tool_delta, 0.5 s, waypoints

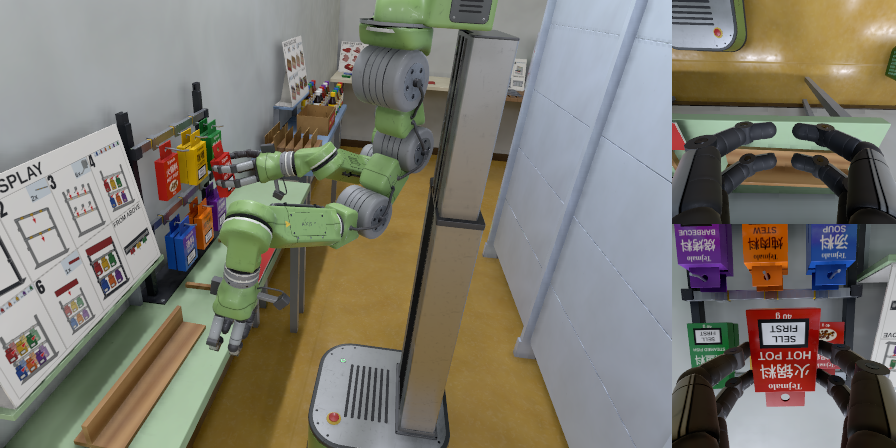R -252 398 1020, -97 19 14, -14 1 -99, 65, tips 18 -40 146, 18 41 146, -18 41 146, -18 -40 146. L -164 586 621, -17 99 2, -14 0 -99, 15, tips 18 15 130, 18 -15 131, -18 -15 131, -18 16 131. Base. Camera 698, 3 47 88, 100 -6 0

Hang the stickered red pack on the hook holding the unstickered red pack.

R474580523500479500485t500513498i500480497m500480497r500519497 L500500500500500500499t500500500i500500500m500500500r500500500 B500500500
